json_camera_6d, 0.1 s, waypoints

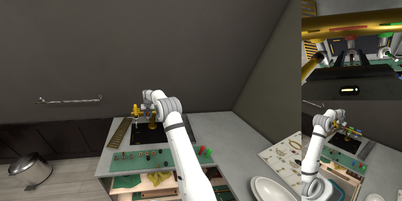R -26 141 897, 0 85 53, 100 -5 7, 42. Base. Camera 806, 0 -85 -53
{"arm": {"position": [-0.026, 0.141, 0.897], "rotation": [-0.087, -0.524, 0.847, 0.996, -0.046, 0.074], "gripper": 0.042}, "base": [0.000, 0.000, 0.000]}

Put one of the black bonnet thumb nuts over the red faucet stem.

{"arm": {"position": [-0.026, 0.100, 0.864], "rotation": [-0.086, -0.524, 0.847, 0.996, -0.048, 0.071], "gripper": 0.042}, "base": [0.000, 0.000, 0.000]}
